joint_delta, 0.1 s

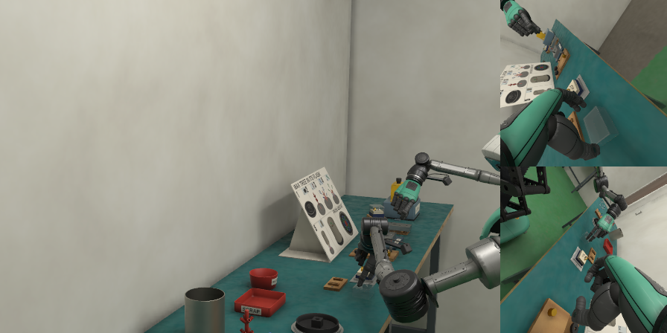R joints 101 77 -84 76 130 -87 -102, 502 -420 153, 30 8 -95, -11 99 5, 15, tips 17 26 106, 17 68 108, 7 43 74, -10 40 66, -22 39 59. L joints 68 27 -62 102 64 -66 -30, 510 -47 54, 33 1 -94, -4 100 0, 70, tips 15 -6 125, 23 -91 126, 6 -90 125, -10 -40 66, -21 -39 59. Torso joints 221. Base. Camera -75 1787 696, 46 -87 -16, -88 -47 1

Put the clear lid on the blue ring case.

R500500500500500500500501t500500500i500500500m500500500r500500500l500500500 L500500500500500500500506t500505499i501499499m500498500r500500500l500500500 B500500500
